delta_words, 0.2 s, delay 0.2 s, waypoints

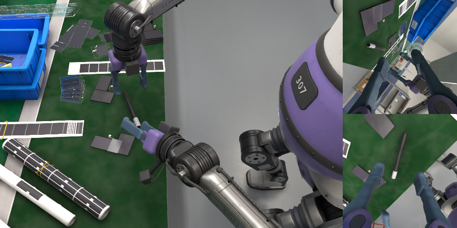R -85 649 584, 0 100 0, 93 0 37, 60. L -57 636 439, -62 38 68, -71 -64 -28, 45. Camera 1504, 3 80 60, 100 -4 0

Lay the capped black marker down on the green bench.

R right 2 up 13 tipaway 0 L right 0 tipaway 0
